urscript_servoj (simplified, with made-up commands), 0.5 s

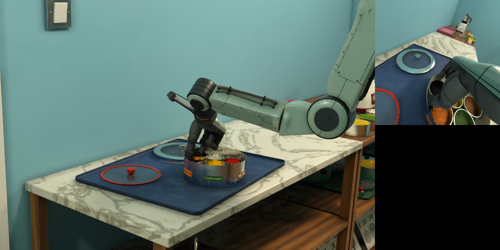R joints -18 12 87 -39 -85 102, 639 36 70, 33 6 -94, 19 -98 0, 32, tips 20 21 148, 20 90 150, 8 54 76, -14 52 67. Torso joints 762. Base. Camera -486 1218 566, 68 -69 -24, -71 -71 3
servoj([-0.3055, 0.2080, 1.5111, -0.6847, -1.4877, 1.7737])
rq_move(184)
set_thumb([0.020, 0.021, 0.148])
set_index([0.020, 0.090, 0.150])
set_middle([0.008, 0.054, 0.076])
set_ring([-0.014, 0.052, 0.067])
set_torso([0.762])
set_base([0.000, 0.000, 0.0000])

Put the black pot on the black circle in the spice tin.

servoj([-0.3058, 0.2059, 1.4649, -0.6871, -1.4492, 1.8048])
rq_move(181)
set_thumb([0.020, 0.020, 0.148])
set_index([0.020, 0.091, 0.150])
